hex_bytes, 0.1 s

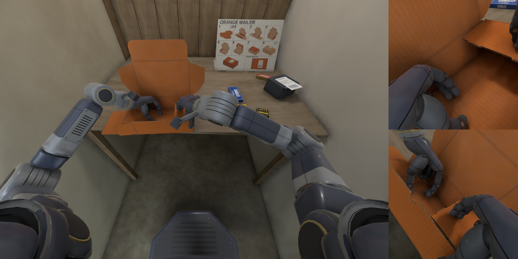R -36 366 374, -15 95 26, -48 -30 83, 75, tips 15 3 125, 24 91 125, 7 95 126, -10 40 66, -21 40 59. L -178 425 442, 34 94 -6, -34 6 -94, 35, tips 17 -21 124, 24 -70 125, 7 -73 124, -10 -40 65, -21 -39 59. Base. Head 0 50. Camera 444, 0 76 65, 100 0 0

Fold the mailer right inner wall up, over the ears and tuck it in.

7FD81A7D98EC7F97FE3D0800800800800800800800800800800800800800800800800800800800800800CCA8008008008008008008008008008008007EF80C8007EE800800800800800
